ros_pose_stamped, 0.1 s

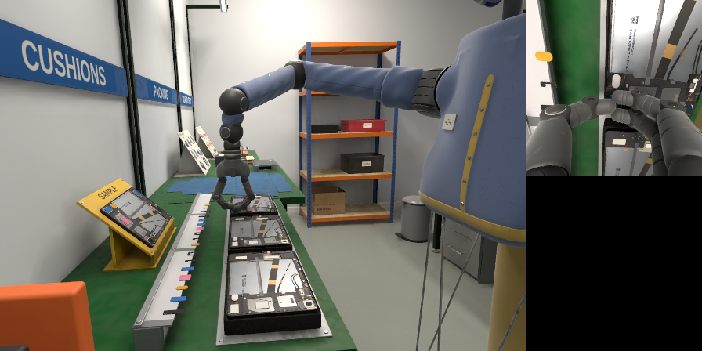R 716 -335 843, 0 0 -100, -100 -1 0, 0, tips 0 -9 158, 15 6 159, -15 6 160. Base. Camera 692 769 1163, -7 -98 -18, -100 7 -3
pose: {position: {x: 0.7164, y: -0.3346, z: 0.8430}, orientation: {x: -0.710, y: 0.704, z: 0.001, w: 0.001}}
gripper: {position: 0.0000}
thumb: {thumb_x: 0.0000, thumb_y: -0.0094, thumb_z: 0.1576}
index: {index_x: 0.0152, index_y: 0.0064, index_z: 0.1593}
middle: {middle_x: -0.0152, middle_y: 0.0061, middle_z: 0.1596}
base: {forward: 0.0000, left: 0.0000, turn_left: 0.000}

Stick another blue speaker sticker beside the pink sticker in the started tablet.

pose: {position: {x: 0.7161, y: -0.3348, z: 0.8410}, orientation: {x: -0.710, y: 0.704, z: 0.001, w: 0.001}}
thumb: {thumb_x: 0.0000, thumb_y: -0.0088, thumb_z: 0.1572}
index: {index_x: 0.0152, index_y: 0.0058, index_z: 0.1593}
middle: {middle_x: -0.0152, middle_y: 0.0055, middle_z: 0.1595}
